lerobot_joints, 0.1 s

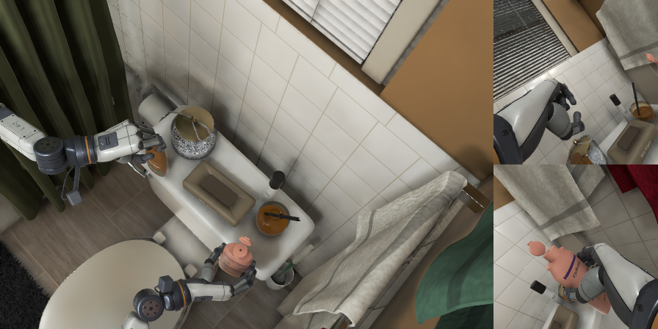R joints -4 48 2 113 -17 -45 147, 530 -392 458, 96 21 -18, 22 -98 3, 61, tips 16 11 124, 20 86 125, 4 87 125, -13 87 121, -27 82 109. L joints 76 19 -73 104 7 -55 70, 548 -115 571, 64 -39 -66, -58 32 -75, 7, tips 18 -31 106, 18 -62 108, 7 -43 74, -10 -40 66, -22 -39 59. Torso joints 434. Camera 281 -468 1505, 38 19 -91, 68 -72 13
{"right_j1.pos": -4.4, "right_j2.pos": 48.3, "right_j3.pos": 2.1, "right_j4.pos": 112.7, "right_j5.pos": -16.7, "right_j6.pos": -44.9, "right_j7.pos": 146.9, "right_grip.pos": 64, "right_thumb_x.pos": 15.5, "right_thumb_y.pos": 10.6, "right_thumb_z.pos": 124.3, "right_index_x.pos": 20.5, "right_index_y.pos": 86.2, "right_index_z.pos": 125.2, "right_middle_x.pos": 3.9, "right_middle_y.pos": 87.4, "right_middle_z.pos": 125.4, "right_ring_x.pos": -12.9, "right_ring_y.pos": 87.3, "right_ring_z.pos": 121.3, "right_little_x.pos": -27.2, "right_little_y.pos": 82.5, "right_little_z.pos": 109.0, "left_j1.pos": 76.5, "left_j2.pos": 18.9, "left_j3.pos": -73.3, "left_j4.pos": 104.2, "left_j5.pos": 6.7, "left_j6.pos": -54.9, "left_j7.pos": 69.5, "left_grip.pos": 7, "left_thumb_x.pos": 17.6, "left_thumb_y.pos": -30.6, "left_thumb_z.pos": 106.4, "left_index_x.pos": 17.8, "left_index_y.pos": -61.9, "left_index_z.pos": 108.0, "left_middle_x.pos": 6.6, "left_middle_y.pos": -43.1, "left_middle_z.pos": 74.3, "left_ring_x.pos": -9.6, "left_ring_y.pos": -40.2, "left_ring_z.pos": 65.7, "left_little_x.pos": -21.7, "left_little_y.pos": -39.2, "left_little_z.pos": 59.1, "t1.pos": 433.8}

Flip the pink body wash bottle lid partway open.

{"right_j1.pos": 3.4, "right_j2.pos": 50.4, "right_j3.pos": -1.2, "right_j4.pos": 100.6, "right_j5.pos": -14.4, "right_j6.pos": -37.3, "right_j7.pos": 147.4, "right_grip.pos": 48, "right_thumb_x.pos": 17.4, "right_thumb_y.pos": 46.7, "right_thumb_z.pos": 116.3, "right_index_x.pos": 20.3, "right_index_y.pos": 65.8, "right_index_z.pos": 123.3, "right_middle_x.pos": 4.0, "right_middle_y.pos": 74.2, "right_middle_z.pos": 123.1, "right_ring_x.pos": -12.2, "right_ring_y.pos": 81.8, "right_ring_z.pos": 121.9, "right_little_x.pos": -27.2, "right_little_y.pos": 82.4, "right_little_z.pos": 109.0, "left_j1.pos": 75.0, "left_j2.pos": 17.7, "left_j3.pos": -73.5, "left_j4.pos": 106.8, "left_j5.pos": 0.8, "left_j6.pos": -66.2, "left_j7.pos": 72.2, "left_grip.pos": 4, "left_thumb_x.pos": 17.6, "left_thumb_y.pos": -31.0, "left_thumb_z.pos": 104.9, "left_index_x.pos": 18.3, "left_index_y.pos": -58.7, "left_index_z.pos": 106.5, "left_middle_x.pos": 6.6, "left_middle_y.pos": -43.2, "left_middle_z.pos": 74.1, "left_ring_x.pos": -9.7, "left_ring_y.pos": -40.2, "left_ring_z.pos": 65.5, "left_little_x.pos": -21.5, "left_little_y.pos": -39.3, "left_little_z.pos": 58.3, "t1.pos": 434.7}
